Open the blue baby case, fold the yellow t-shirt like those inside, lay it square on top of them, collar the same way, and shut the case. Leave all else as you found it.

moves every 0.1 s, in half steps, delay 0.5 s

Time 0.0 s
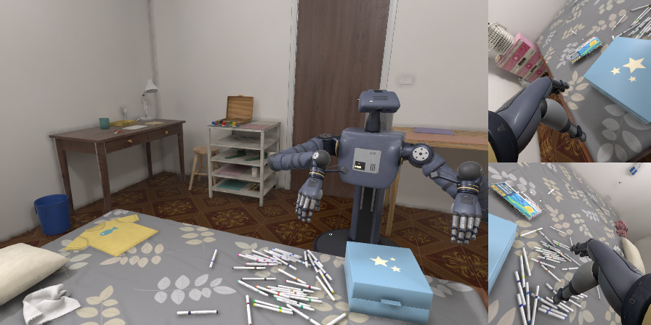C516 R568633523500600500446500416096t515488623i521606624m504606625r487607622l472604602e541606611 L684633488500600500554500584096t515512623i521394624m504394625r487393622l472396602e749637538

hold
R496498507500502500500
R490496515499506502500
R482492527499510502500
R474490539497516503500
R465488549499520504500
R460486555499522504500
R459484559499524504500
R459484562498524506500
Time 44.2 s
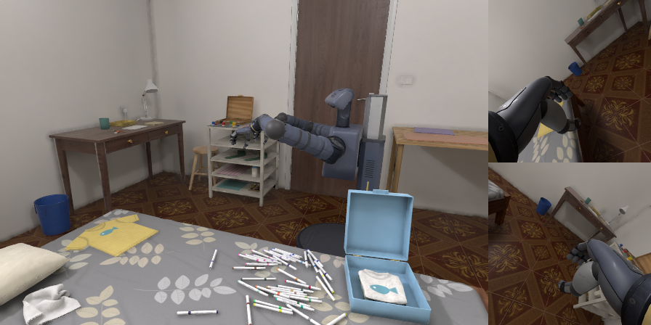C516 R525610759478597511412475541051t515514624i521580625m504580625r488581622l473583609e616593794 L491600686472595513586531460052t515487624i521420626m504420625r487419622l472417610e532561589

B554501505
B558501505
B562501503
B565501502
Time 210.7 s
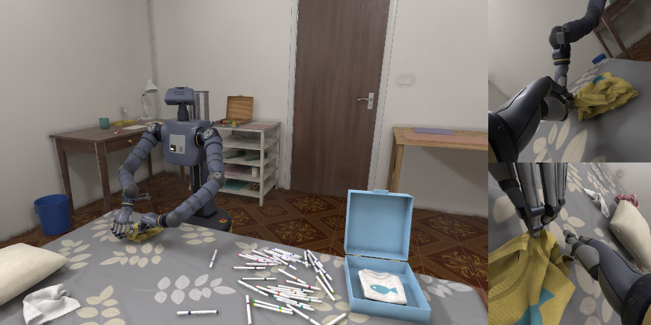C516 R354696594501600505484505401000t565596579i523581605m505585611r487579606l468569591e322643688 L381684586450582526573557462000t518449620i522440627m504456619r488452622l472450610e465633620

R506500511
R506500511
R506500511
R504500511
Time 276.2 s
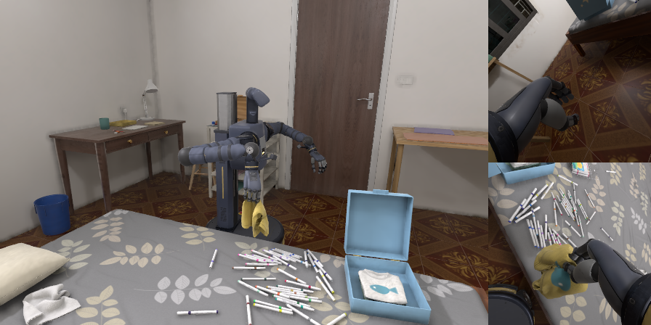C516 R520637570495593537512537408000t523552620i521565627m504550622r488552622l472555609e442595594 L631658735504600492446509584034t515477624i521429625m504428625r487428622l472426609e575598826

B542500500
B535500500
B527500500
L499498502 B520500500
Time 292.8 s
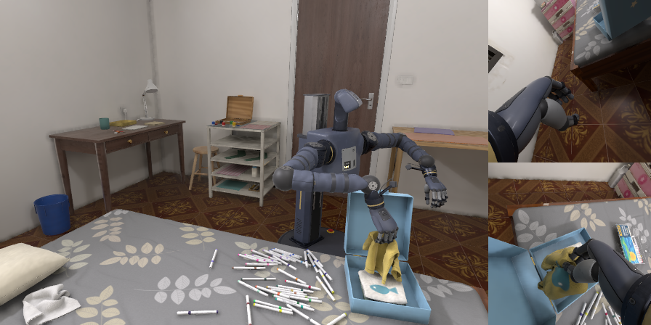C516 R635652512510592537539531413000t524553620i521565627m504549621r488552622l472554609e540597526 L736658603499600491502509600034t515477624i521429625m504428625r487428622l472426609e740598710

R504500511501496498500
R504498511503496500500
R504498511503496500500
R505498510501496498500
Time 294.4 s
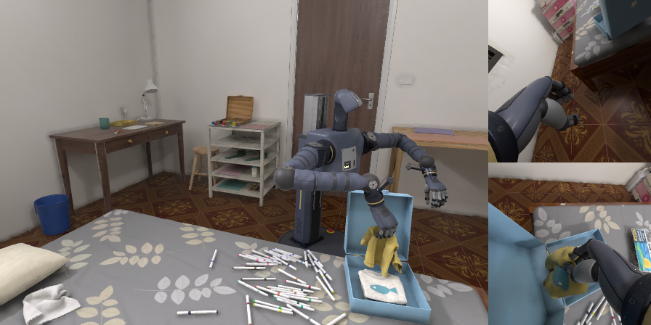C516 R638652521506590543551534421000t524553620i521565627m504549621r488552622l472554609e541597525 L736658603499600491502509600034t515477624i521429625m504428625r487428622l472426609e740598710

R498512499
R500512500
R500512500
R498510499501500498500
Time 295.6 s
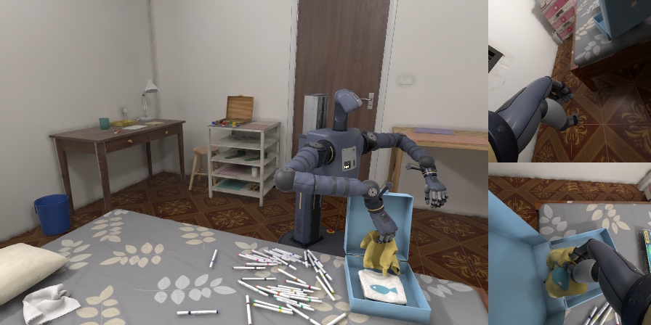C516 R638657522505588547556537425000t524553620i521565627m504549621r488552622l472554609e541599525 L736658603499600491502509600034t515477624i521429625m504428625r487428622l472426609e740598710

R498504490500502500500
R496504489
R496504489
R498504490
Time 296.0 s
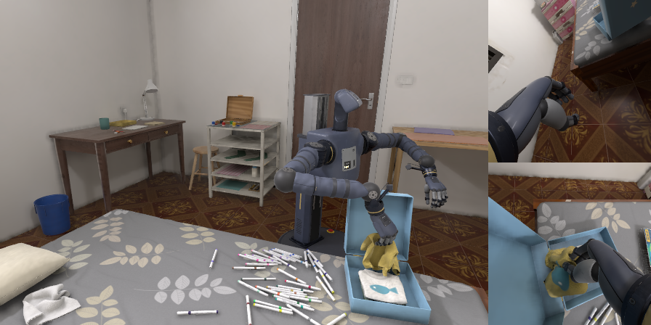C516 R638659520505588548555537425000t524553620i521565627m504549621r488552622l472554609e541599525 L736658603499600491502509600034t515477624i521429625m504428625r487428622l472426609e740598710

R498504490
R498504490
R496504489500502500500
R496504489
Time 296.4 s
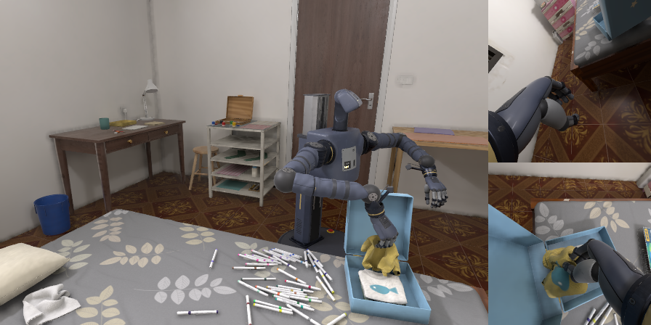C516 R637660518506588548554537425000t524553620i521565627m504549621r488552622l472554609e541599525 L736658603499600491502509600034t515477624i521429625m504428625r487428622l472426609e740598710

R496504489
R498504490
R498504490502502501500
R498504490
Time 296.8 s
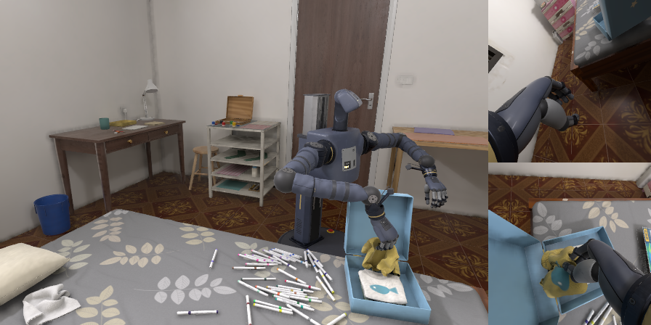C516 R637661516506588548554537425000t524553620i521565627m504549621r488552622l472554609e541599525 L736658603499600491502509600034t515477624i521429625m504428625r487428622l472426609e740598710

R498504490
R498504490
R498506490500502500500
R498506490
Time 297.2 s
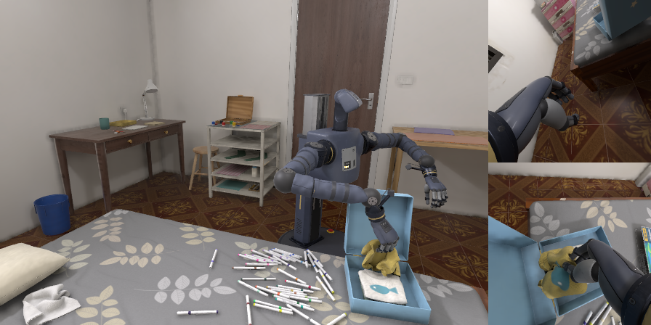C516 R636662513506588548553537424000t524553620i521565627m504549621r488552622l472554609e541600525 L736658603499600491502509600034t515477624i521429625m504428625r487428622l472426609e740598710

R496504489502502501500
R496504489
R498504490500502500500
R497506492500502500500
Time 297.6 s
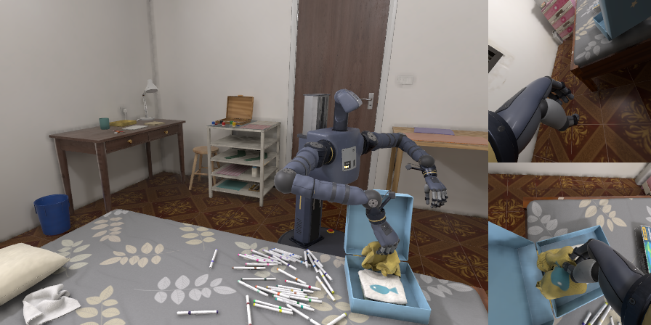C516 R635663511506587548552538424000t524553620i521565627m504549621r488552622l472554609e541600525 L736658603499600491502509600034t515477624i521429625m504428625r487428622l472426609e740598710

R495506490
R496504489502502501500
R498504490
R498504490
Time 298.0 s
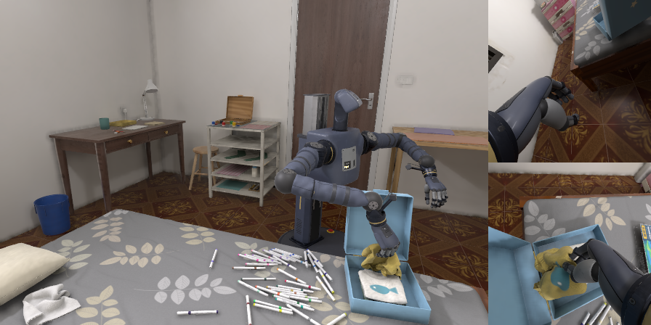C516 R635664509506587549551539423000t524553620i521565627m504549621r488552622l472554609e542600525 L736658603499600491502509600034t515477624i521429625m504428625r487428622l472426609e740598710

R498506490500502500500
R498506490
R497504492502502501500
R495504490
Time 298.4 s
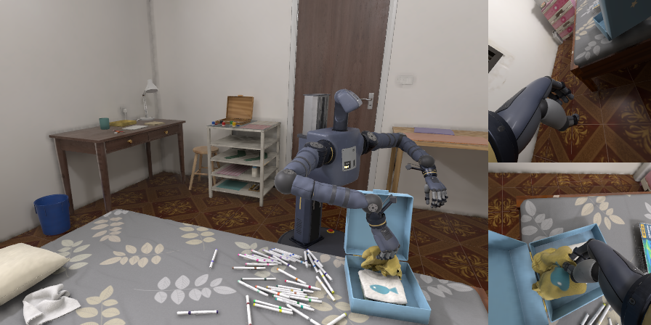C516 R634665507507587549550540423000t524553620i521565627m504549621r488552622l472554609e542601525 L736658603499600491502509600034t515477624i521429625m504428625r487428622l472426609e740598710

R496504489500502500500
R498506490
R498504493
R498502493
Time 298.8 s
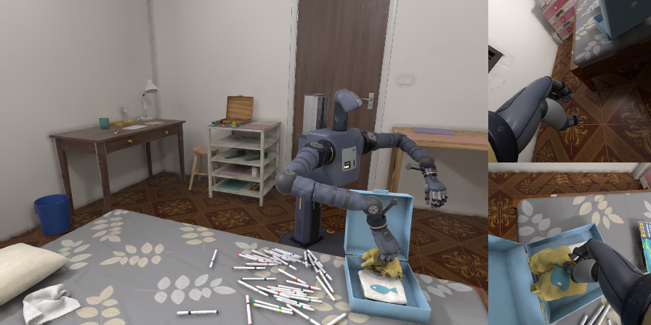C516 R634666505507587549549540422000t524553620i521565627m504549621r488552622l472554609e542601524 L736658603499600491502509600034t515477624i521429625m504428625r487428622l472426609e740598710

R498502496502502501500
hold
R500500500500500500500
hold
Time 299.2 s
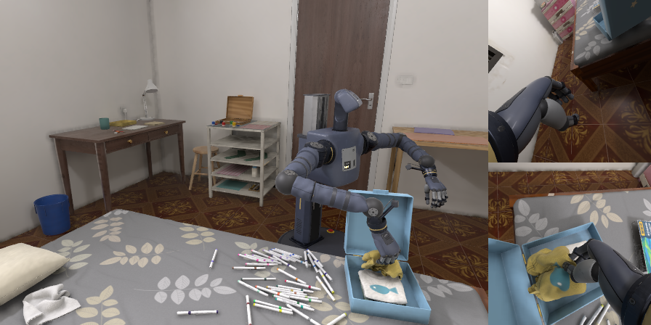C516 R633667502508587550548540422000t524553620i521565627m504549621r488552622l472554609e542601524 L736658603499600491502509600034t515477624i521429625m504428625r487428622l472426609e740598710

hold
hold
hold
R498500499
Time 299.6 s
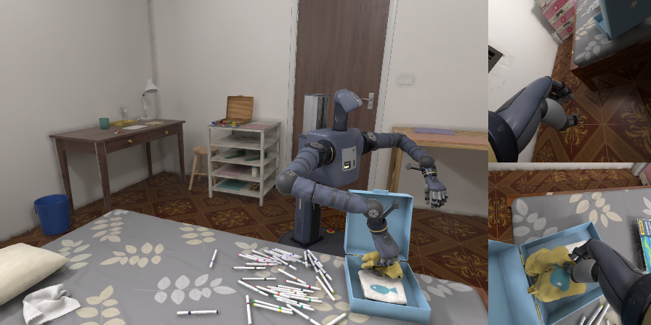C516 R633668502507586550547541422000t524553620i521565627m504549621r488552622l472554609e543601524 L736658603499600491502509600034t515477624i521429625m504428625r487428622l472426609e740598710

R498500496
R495502493
R495504493
R494504492500502500500
R495504490
R494504489
R495504490
R494502492500502503500
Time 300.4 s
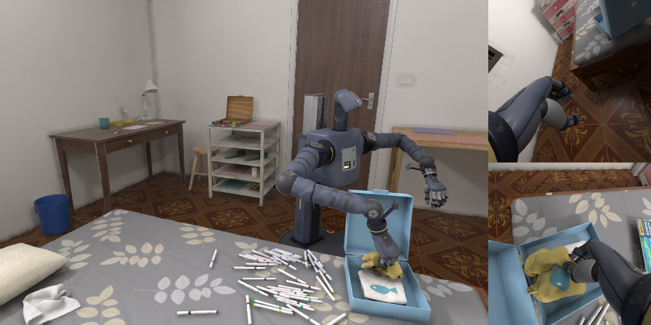C516 R632668501507586550547541422000t524553620i521565627m504549621r488552622l472554609e543601524 L736658603499600491502509600034t515477624i521429625m504428625r487428622l472426609e740598710

R494504492
R495504490
R495504490
R495504490
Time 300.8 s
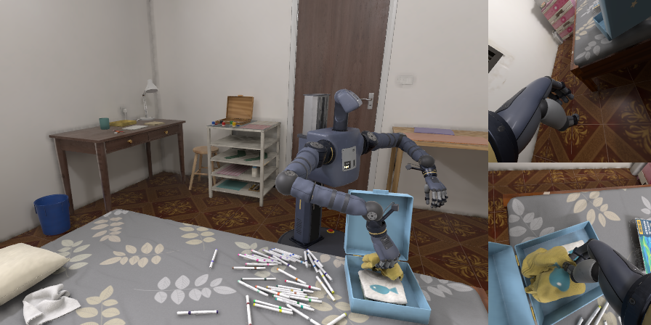C516 R631669499508586550546541421000t524553620i521565627m504549621r488552622l472554609e542602524 L736658603499600491502509600034t515477624i521429625m504428625r487428622l472426609e740598710

R494506492500502500500
R494506492
R495506490
R495504490
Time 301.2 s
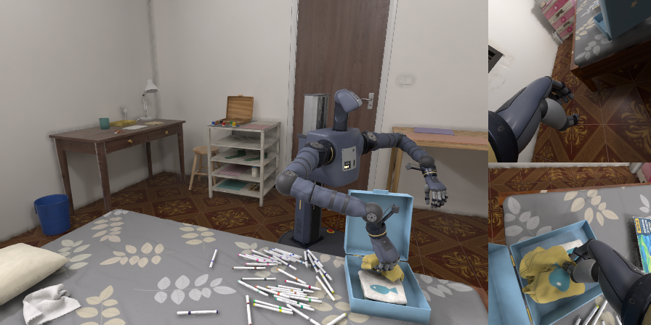C516 R630670497507586550545542421000t524553620i521565627m504549621r488552622l472554609e543602524 L736658603499600491502509600034t515477624i521429625m504428625r487428622l472426609e740598710

R497504492499502502500
R495506490
R494506492
R494506492502502501500
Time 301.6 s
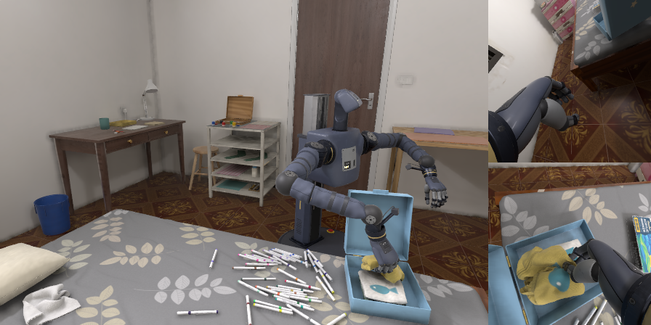C516 R629671495508586550544542421000t524553620i521565627m504549621r488552622l472554609e543602524 L736658603499600491502509600034t515477624i521429625m504428625r487428622l472426609e740598710

R495504490
R497506492
R497506492499502502500
R497506492
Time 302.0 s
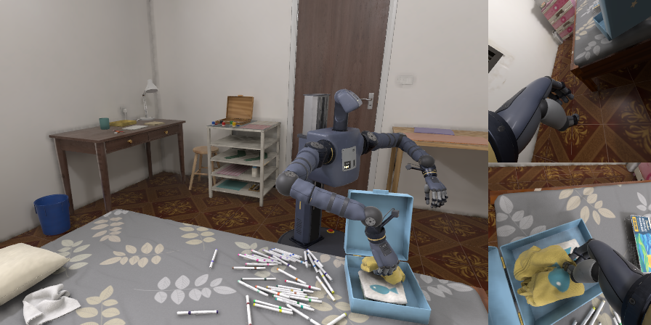C516 R628672493508587549543542420000t524553620i521565627m504549621r488552622l472554609e543603524 L736658603499600491502509600034t515477624i521429625m504428625r487428622l472426609e740598710

R497506492499502502500
R497506492500504503500
R498506490e505496497
R498506490500502500500e507494495
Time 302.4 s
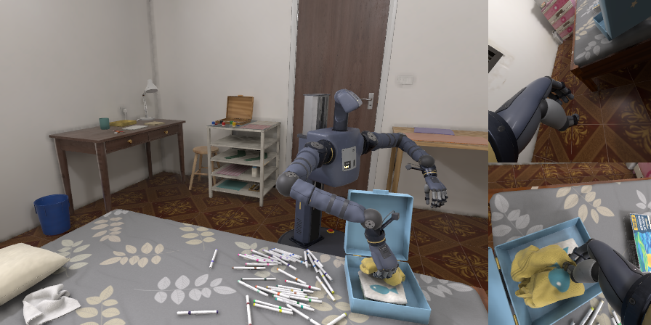C516 R627674491507586550542542420000t524553620i521565627m504549621r488552622l472554609e543603524 L736658603499600491502509600034t515477624i521429625m504428625r487428622l472426609e740598710

R498506490500502500500
R497506492500502503500
R498506490499502502500
R499508492499504502500
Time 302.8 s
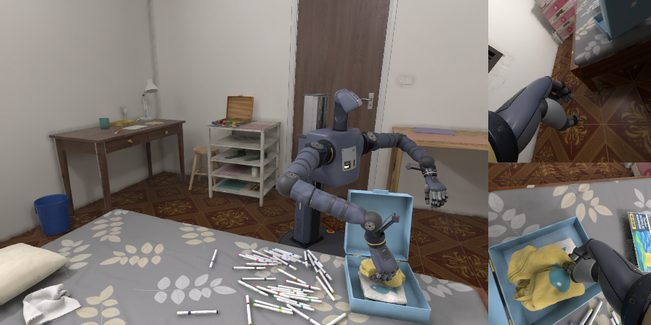C516 R626675489507587549540543419000t524553620i521565627m504549621r488552622l472554609e544603524 L736658603499600491502509600034t515477624i521429625m504428625r487428622l472426609e740598710

R498508493
R498508493500502503500
R499506492
R499508492499504502500
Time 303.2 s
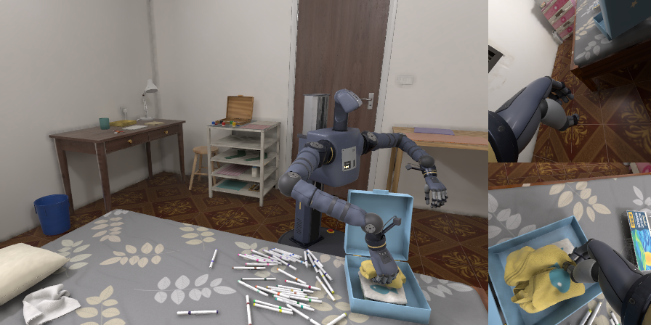C516 R626676487507587549538543418000t524552620i521565627m504549621r488552622l472554609e545603523 L736658603499600491502509600034t515477624i521429625m504428625r487428622l472426609e740598710

R498508493499504502500
R500508494
R501510493500504503500
R501510493
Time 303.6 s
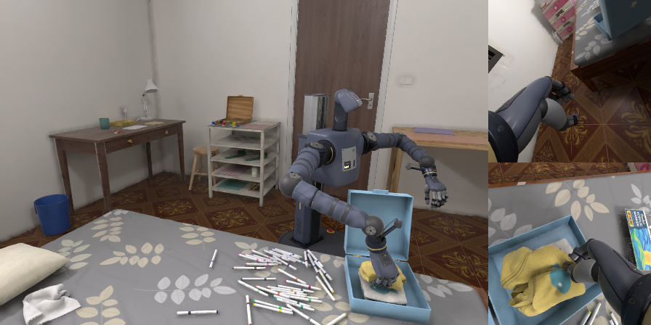C516 R625678485507587549536543417000t524552620i521565627m504549621r488552622l472554609e547603522 L736658603499600491502509600034t515477624i521429625m504428625r487428622l472426609e740598710

R500510494499504502500
R500510494
R502510494499504502500
R502508494
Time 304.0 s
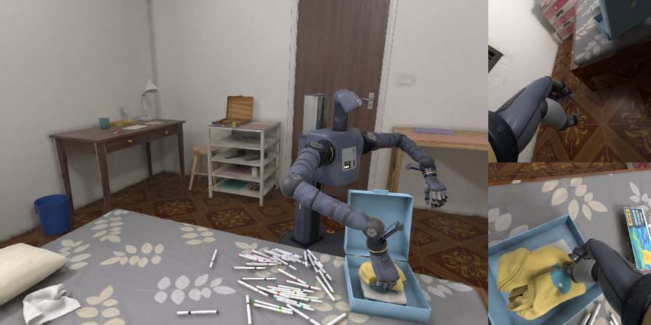C516 R625680484507587548534543416000t524552620i521565627m504549621r488552622l472554609e548604522 L736658603499600491502509600034t515477624i521429625m504428625r487428622l472426609e740598710

R501506496499502502500
R500504497
R501502498499500502500
hold
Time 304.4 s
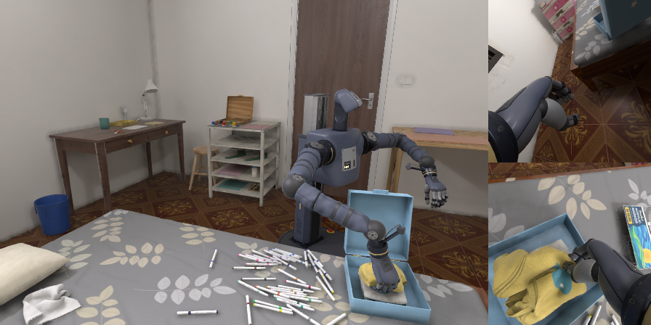C516 R625682482507588547531543415000t524552620i521565627m504549621r488552622l472554609e549605522 L736658603499600491502509600034t515477624i521429625m504428625r487428622l472426609e740598710

hold
hold
R500500500500502500500
hold
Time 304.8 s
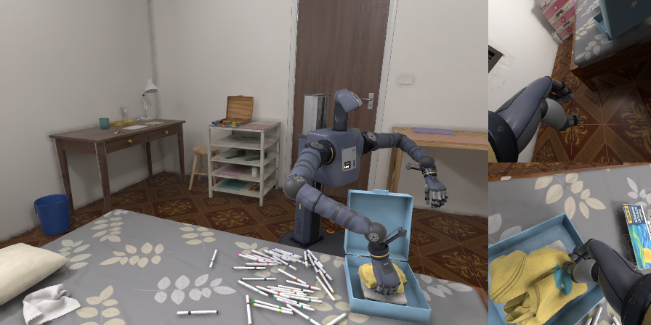C516 R626683481507588547529543415000t524552620i521565627m504549621r488552622l472554609e550605521 L736658603499600491502509600034t515477624i521429625m504428625r487428622l472426609e740598710

R499502502499504502500
R499502502497508503500
R498502499497510503500
R500502497496510502500
R500504500496512502500
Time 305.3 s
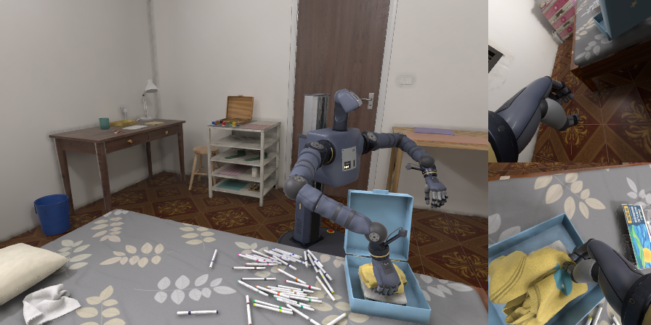C516 R626683481507588546528543414000t524552620i521565627m504549621r488552622l472554609e550605521 L736658603499600491502509600034t515477624i521429625m504428625r487428622l472426609e740598710

R500504500497512503500
R500504500496512505500
R500504500496512505500
R498504499496512505500i498467486
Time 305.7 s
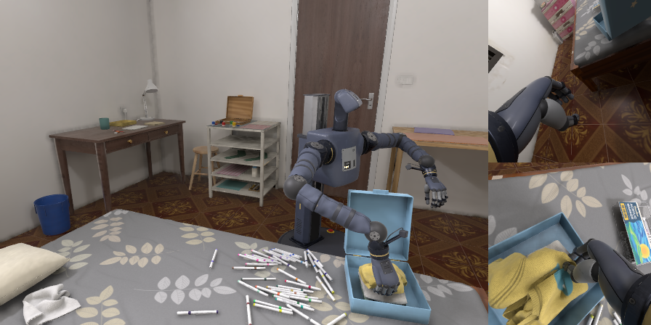C516 R626684481509589544522541412000t523552620i521565627m504549621r488552622l472554609e550605521 L736658603499600491502509600034t515477624i521429625m504428625r487428622l472426609e740598710

R498504499497512503500
R500504500497514503500
R500504500496514505500
R500506500496512505500t498527482i497468487m501497499
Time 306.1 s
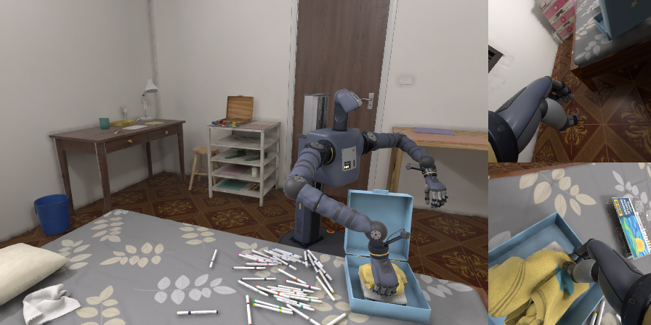C516 R626685481510591540513539409000t523552620i521565627m504549621r488552622l472554609e550606521 L736658603499600491502509600034t515477624i521429625m504428625r487428622l472426609e740598710

R498506499497512503500t498526482
R497506500497512503500t498528480i497467486
R499506502497510503500m500496498
R499508502497508503500
